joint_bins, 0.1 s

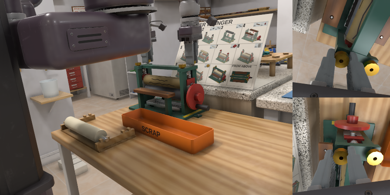R joints -15 44 26 68 1 43 -81, 527 -65 204, 0 1 -100, -100 -9 0, 24. L joints -1 51 19 63 1 47 91, 569 181 204, -1 -1 -100, -100 -2 1, 24. Torso joints 865. Base. Camera -281 -523 324, 73 63 -26, 63 -77 -10

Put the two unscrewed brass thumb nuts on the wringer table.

128 128 128 128 128 128 86 0 128 128 128 128 128 128 173 0 128 128 128 128
